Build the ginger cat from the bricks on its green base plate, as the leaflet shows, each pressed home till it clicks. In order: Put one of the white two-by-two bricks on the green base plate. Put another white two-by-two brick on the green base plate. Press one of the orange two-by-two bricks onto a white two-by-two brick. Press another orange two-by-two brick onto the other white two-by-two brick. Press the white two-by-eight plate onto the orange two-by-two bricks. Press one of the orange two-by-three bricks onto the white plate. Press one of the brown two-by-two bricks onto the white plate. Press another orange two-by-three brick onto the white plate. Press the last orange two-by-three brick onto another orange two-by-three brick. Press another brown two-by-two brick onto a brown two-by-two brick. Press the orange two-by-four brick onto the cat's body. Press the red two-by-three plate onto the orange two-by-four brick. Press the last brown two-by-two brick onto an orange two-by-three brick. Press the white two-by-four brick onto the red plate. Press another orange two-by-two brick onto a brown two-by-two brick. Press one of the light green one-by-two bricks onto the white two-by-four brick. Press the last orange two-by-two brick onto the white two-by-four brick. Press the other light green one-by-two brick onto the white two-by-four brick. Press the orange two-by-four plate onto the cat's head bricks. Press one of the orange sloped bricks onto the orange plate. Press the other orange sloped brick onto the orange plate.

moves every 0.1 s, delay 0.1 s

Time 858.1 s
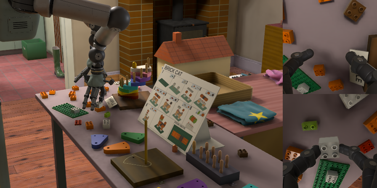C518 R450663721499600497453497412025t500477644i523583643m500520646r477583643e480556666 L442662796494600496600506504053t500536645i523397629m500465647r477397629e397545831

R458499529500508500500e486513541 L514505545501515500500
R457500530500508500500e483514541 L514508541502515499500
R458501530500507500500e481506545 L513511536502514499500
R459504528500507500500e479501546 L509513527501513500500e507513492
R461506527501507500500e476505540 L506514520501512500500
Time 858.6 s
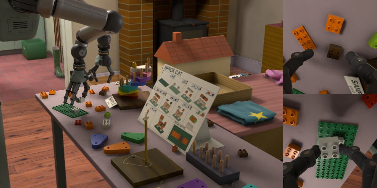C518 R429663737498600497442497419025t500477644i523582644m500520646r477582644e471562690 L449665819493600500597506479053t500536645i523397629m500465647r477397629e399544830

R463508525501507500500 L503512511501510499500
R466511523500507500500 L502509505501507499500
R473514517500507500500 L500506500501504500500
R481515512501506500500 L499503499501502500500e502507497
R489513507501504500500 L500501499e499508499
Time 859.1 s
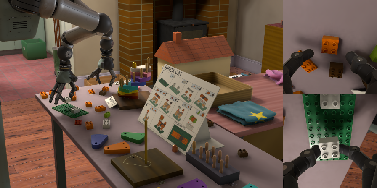C518 R407669752498600497430496428025t500477644i523582644m500520646r477582644e457568708 L452672827493600502592507461053t500536645i523397629m500465647r477397629e401549827

R494510503501503500500 Le498508500
R497507500
R499504499 L499499498
R500501499500500500500
hold
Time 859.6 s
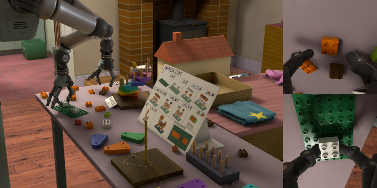C518 R404674754498600498427497432025t500477644i523582644m500520646r477582644e454572709 L452673827494600503591507460053t500536645i523397629m500465647r477397629e400551827

hold
hold
hold
L499499498
hold
L500499498
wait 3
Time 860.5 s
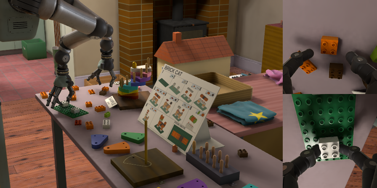C518 R404674754498600498427497432025t500477644i523582644m500520646r477582644e454572710 L452673827494600503592507460053t500536645i523397629m500465647r477397629e400551827

R500501499
R501502499500500501500
R500503499
R500503499500500501500
R500502499
R500501499
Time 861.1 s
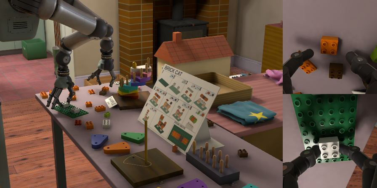C518 R405675755497600498427496432025t500477644i523582644m500520646r477582644e454572709 L452673827494600503592507460053t500536645i523397629m500465647r477397629e400551827

hold
hold
hold
R499504499
R499507499
R500507499
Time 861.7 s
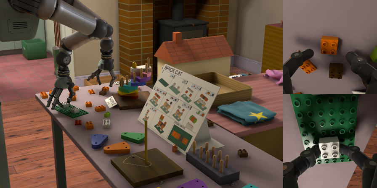C518 R405676755496600498427496432025t500478644i523582644m500520646r477582644e453573709 L452673827494600503592507460053t500536645i523397629m500465647r477397629e400551827

R500507499
R500508499 L499499499
hold
hold
hold
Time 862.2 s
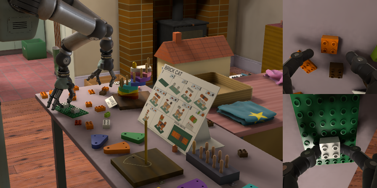C518 R405677755497600498427496432024t500479643i523582644m500521646r477582644e453573709 L452673827494600503591507460053t500536645i523397629m500465647r477397629e400551827

R500508499502500502500
R501509499503500503500
R500510499502500503500
hold
hold
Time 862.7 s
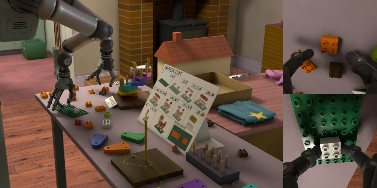C518 R405677755494600502427497431024t500479643i523582644m500522646r477582644e455573706 L452673826494600503592507460053t500536645i523397629m500465647r477397629e400551827

R500507499t500517494i500499500m500470487r500499500 L499507502t500498500m500502500
R500504499t500506498m500489497 L498514503t500495500m500506500
R500501499500501502500t500499500i500501500m500500501r500501500 L498515502t500491500m500509500
R500500499i500501500r500501500 L499511499t500489500m500511500
R499500499501500501500t500499500m500499500 L499506498t500488500m500512500
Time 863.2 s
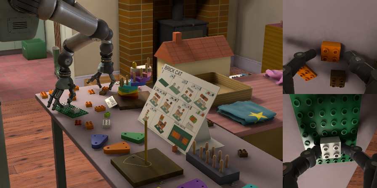C518 R405677755493600501427495432028t500478643i523582644m500524646r477582644e456573706 L451678828493600503591507460041t500531645i523397629m500471647r477397629e401554826

Rt500499500m500499499 L499502498t500496499i500501501m500506498r500501501
R499498499t500497500m500501499 L499500499t500488497i500504504m500518494r500504504
R499496499t500491501i500507496m500507500r500507496 Lt500480492i500506505m500531486r500506505
R500491498t500485502i500511493m500512500r500511493 Lt500474489i500506505m500537481r500506505
R502486496t500488502i500512493m500510501r500512493 Li500506505r500506505
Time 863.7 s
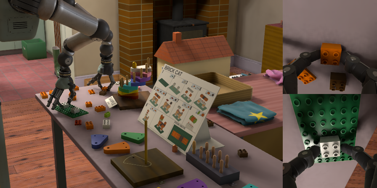C518 R405676755492600502427496432037t500473643i523585642m500528646r477585642e456573705 L451680828494600503591507460025t500524644i523402633m500480646r477402633e401556825

R505481491500500499500t500493501i500511492m500505500r500511492 L500497498t500474489i500506505r500506505
R508477485i500510492r500510492 L500495498500499500500i500507505r500507505
R512476478499500499500i500508493r500508493 L499491497500498500500
R517476470 L497486495500496500500
R521479464500500499500i500503497r500503497 L496482489500493500500i500504502r500504502
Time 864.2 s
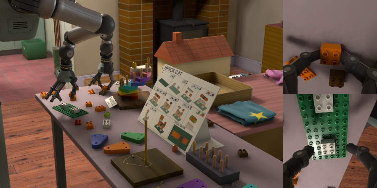C518 R410664748494600502427496432053t500464645i523600631m500535646r477600631e463567701 L451677827494600502592507462025t500523644i523410639m500480646r477410639e401555826

R524483460500500499500 L494479482500491500500i500505503r500505503
R525486458499500498500e522484464 L490479472500488501500
R525488457e520483461 L488480465501486501500i500505503r500505503
R525489457499500499500e519484456 L485483458501485500500
R525491458e515486453 L484487454500485500500
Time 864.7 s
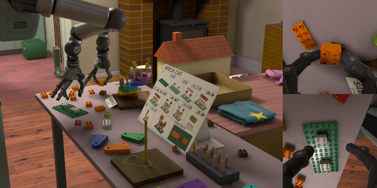C518 R424656726496600501427498432053t500464645i523602629m500535646r477602629e475559682 L447667814493600502598507483025t500523644i523416643m500480646r477416643e397549831

R524492459499500499500e512486453 L483489451500485501500
R522492463500500498500 L483491450500486501500
R519494468 L483493450500485500500
R515495474499500499500 L483494451500485500500
R510496482499500499500 L482496451500485501500
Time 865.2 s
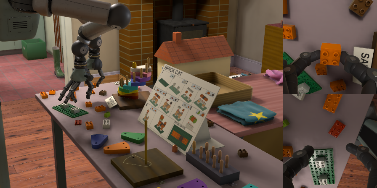C518 R436652706498600501427499432053t500464645i523602629m500535646r477602629e481551657 L438662787493600500599507511025t500523644i523418644m500480646r477418644e397551830

R506497488 L483496450500485500500
R503498493500500499500 L483497451500485500500
R502499496 L483499452500485500500
L483502451499485501500
L484503452499485501500e521508474
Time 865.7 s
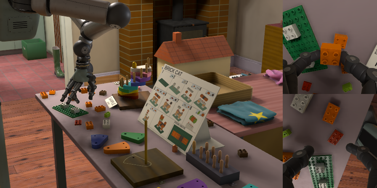C518 R439651701500600501427500431053t500464645i523602629m500535646r477602629e481549649 L429661759494600498592507539025t500523644i523418644m500480646r477418644e404558822

L485507457500485500500e522504472
R499499500 L486510462500485500500e516510474
L489513471500486500500e507517480
L492514480500488500500
L495512488500492500500
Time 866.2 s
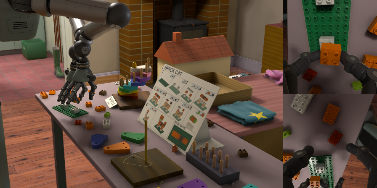C518 R439651701500600501427500432053t500464645i523602629m500535646r477602629e481549649 L423666740494600496579507560025t500523644i523418644m500480646r477418644e412564808

L496510494500494500500
L498506498
L499503499500499500500
hold
hold
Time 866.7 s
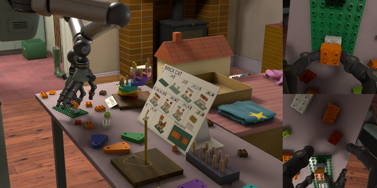C518 R439651701500600500427500432053t500464645i523602629m500535646r477602629e481549649 L422670736495600496573507568025t500523644i523418644m500480646r477418644e412569805

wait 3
L499500501
R498499501 L499500502
hold
hold
R499500500
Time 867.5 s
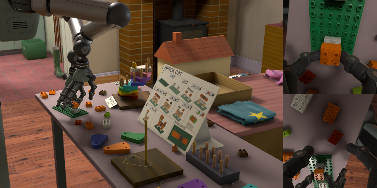C518 R439651701500600500427500432053t500464645i523602629m500535646r477602629e481549649 L422671737494600496573507568025t500523644i523418644m500480646r477418644e412569805

hold
L498502500501500498500
L498504501501500496500
L499504501501500497500
L499503501
L498502500
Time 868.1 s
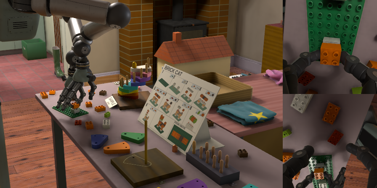C518 R439651701500600500427500432053t500464645i523602629m500535646r477602629e481550649 L422672737498600497573504568025t500523644i523418644m500480646r477418644e412570805

L498502500
L499501500
hold
hold
L499503501
L499506501499500500500
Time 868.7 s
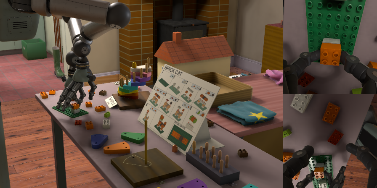C518 R439651701500600500427500432053t500464645i523602629m500535646r477602629e481550649 L422673737498600497573503568025t500523644i523418644m500480646r477418644e411570805

L499508501
L499508501
L499506500
hold
hold
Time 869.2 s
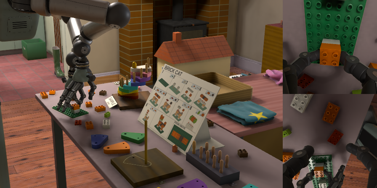C518 R439651701500600500427500432053t500464645i523602629m500535646r477602629e481550649 L422674737498600496573504568024t500522644i523418644m500480646r477418644e411571805

L499503500t500487496m500520493
R499499501499501500500 L499501500t500501500m500501500
R499499503499502500500 L499500500m500500501
R499499504500502500500 Lm500501500
R498500505500503500500 L499499500t500501500m500501500
R498501507500503500500 Lm500500499
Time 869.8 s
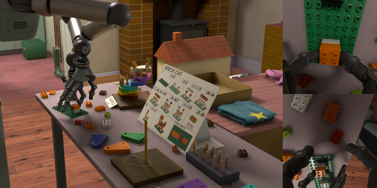C518 R439651702499600500425499434053t500464645i523602629m500535646r477602629e481550651 L422674737498600496573504568028t500524644i523418644m500478646r477418644e411571805

R498501509500503500500 L499498500t500505500i500499499m500496499r500499499
R498500511500503500500 L499496501t500510501i500489493m500490500r500489493
R498501513499503500500 L500491502t500513500i500488492m500487500r500488492
R498501514499503500500 L501486504t500509501i500487491m500491501r500487491
R498502515500503500500 L503481511501500500500i500488491r500488491
